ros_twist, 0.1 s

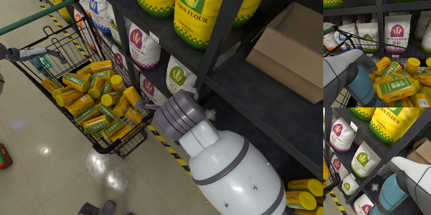R 616 -179 1133, 0 0 -100, 100 0 0, 119, tips 21 -14 152, 30 130 154, 6 130 155. L 653 568 932, 4 -45 -89, -100 -4 -2, 97, tips 21 2 153, 30 -116 154, 6 -116 154. Base. Camera 349 -226 1675, 42 19 -89, 44 -90 2

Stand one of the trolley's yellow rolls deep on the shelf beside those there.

right_twist: {linear: {x: 0.000, y: 0.000, z: 0.000}, angular: {x: 0.00, y: 0.00, z: 0.00}}
right_gripper: {position: 0.119}
right_thumb: {thumb_x: 0.000, thumb_y: 0.000, thumb_z: 0.000}
right_index: {index_x: 0.000, index_y: 0.000, index_z: 0.000}
right_middle: {middle_x: 0.000, middle_y: 0.000, middle_z: 0.000}
left_twist: {linear: {x: 0.029, y: -0.052, z: -0.128}, angular: {x: -0.01, y: -0.04, z: -0.05}}
left_gripper: {position: 0.096}
left_thumb: {thumb_x: 0.001, thumb_y: -0.014, thumb_z: 0.001}
left_index: {index_x: 0.000, index_y: 0.000, index_z: 0.000}
left_middle: {middle_x: 0.000, middle_y: 0.000, middle_z: 0.000}
cmd_vel: {linear: {x: 0.000, y: 0.000}, angular: {z: 0.00}}
